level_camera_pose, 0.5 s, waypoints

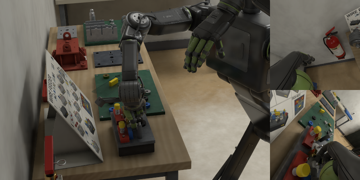R -37 833 1283, 14 99 0, -8 1 100, 7, tips 18 31 106, 18 62 108, 7 45 63, -10 43 56, -22 42 51. L 169 488 1065, 0 100 0, 85 0 53, 96, tips 15 12 123, 21 -106 124, 4 -106 125, -13 -107 122, -28 -104 102. Base. Camera 1766, -2 47 88, 100 4 0
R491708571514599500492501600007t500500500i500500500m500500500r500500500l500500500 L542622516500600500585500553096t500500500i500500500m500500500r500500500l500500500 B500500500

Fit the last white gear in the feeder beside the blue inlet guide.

R491710571515599501493501600005t499500500i501496498m500500501r500499502l501500501
